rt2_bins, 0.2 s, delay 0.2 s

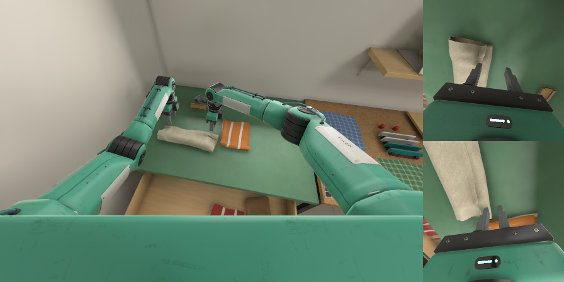R 682 -3 835, -10 8 -99, 97 -23 -12, 20. L 737 219 834, -12 3 -99, 97 -23 -12, 54. Base. Head 0 55. Camera 130 1 1503, 57 0 -82, 0 -100 0

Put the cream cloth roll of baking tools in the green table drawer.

0 129 128 137 128 113 131 209 131 134 137 124 109 136 130 128 128 128 128 128
